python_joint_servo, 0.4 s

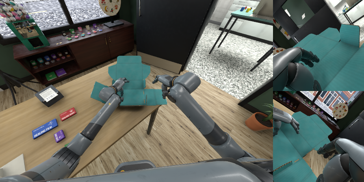R joints 2 36 -18 134 21 -74 24, 514 -187 174, 16 5 -99, 95 28 17, 96, tips 17 -13 122, 29 104 124, 6 107 124, -18 107 121. L joints 17 13 -31 84 7 -28 14, 662 36 40, 41 -21 -89, -79 40 -46, 96, tips 17 13 120, 29 -106 123, 6 -107 124, -18 -107 121. Torso joints 692. Base. Head -6 50. Camera 126 -8 641, 63 -6 -77, -10 -100 0
right.servo_j([0.035, 0.635, -0.310, 2.334, 0.368, -1.287, 0.411])
right.gripper.move(0.096)
right.move_thumb(0.017, -0.013, 0.122)
right.move_index(0.029, 0.104, 0.124)
right.move_middle(0.006, 0.107, 0.124)
right.move_ring(-0.018, 0.107, 0.121)
left.servo_j([0.301, 0.224, -0.545, 1.465, 0.125, -0.485, 0.252])
left.gripper.move(0.096)
left.move_thumb(0.017, 0.013, 0.120)
left.move_index(0.029, -0.106, 0.123)
left.move_middle(0.006, -0.107, 0.124)
left.move_ring(-0.018, -0.107, 0.121)
torso.move(0.692)
base.move(0.000, 0.000, 0.000)
head.move(-0.098, 0.880)

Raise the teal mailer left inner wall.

right.servo_j([0.036, 0.635, -0.310, 2.332, 0.369, -1.287, 0.411])
right.gripper.move(0.067)
right.move_thumb(0.078, 0.058, 0.102)
right.move_index(0.033, 0.136, 0.104)
right.move_middle(0.006, 0.137, 0.114)
right.move_ring(-0.020, 0.127, 0.111)
left.servo_j([0.296, 0.221, -0.543, 1.458, 0.124, -0.478, 0.252])
left.move_thumb(0.019, 0.018, 0.119)
